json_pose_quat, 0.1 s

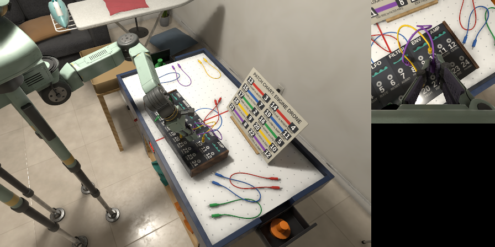R 504 -502 871, 34 -41 -84, -77 -64 0, 11. Base. Camera 54 -855 1660, 47 41 -78, 66 -75 0
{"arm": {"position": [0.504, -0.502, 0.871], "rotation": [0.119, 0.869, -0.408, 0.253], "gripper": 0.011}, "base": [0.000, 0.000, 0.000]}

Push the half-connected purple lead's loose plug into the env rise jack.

{"arm": {"position": [0.505, -0.503, 0.860], "rotation": [0.118, 0.869, -0.408, 0.252], "gripper": 0.008}}
